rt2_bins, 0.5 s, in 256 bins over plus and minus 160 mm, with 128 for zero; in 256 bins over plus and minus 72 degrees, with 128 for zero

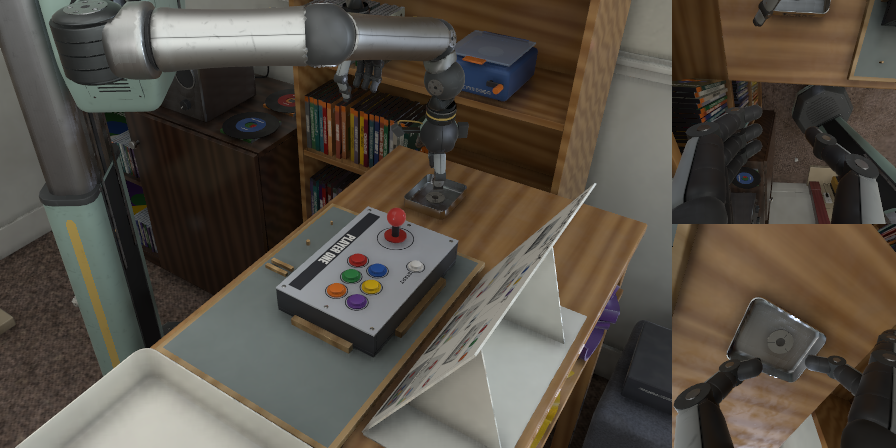R 648 -22 65, 0 11 -99, 0 99 11, 43, tips 0 -32 129, 23 102 130, 0 29 130, -23 101 130. L 485 119 205, 1 0 -100, -60 -80 0, 50, tips 0 34 145, 23 -33 147, 0 -33 147, -23 -33 146. Base. Camera 445 -1202 819, -1 80 -60, 100 -1 -2

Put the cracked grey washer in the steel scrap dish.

0 101 123 170 128 128 128 167 128 128 128 128 129 127 128 128 128 128 128 128 128 128 128 128 128 128 154 128 128 128 128 128 128 128 128 128 128 128 128 128 128 128
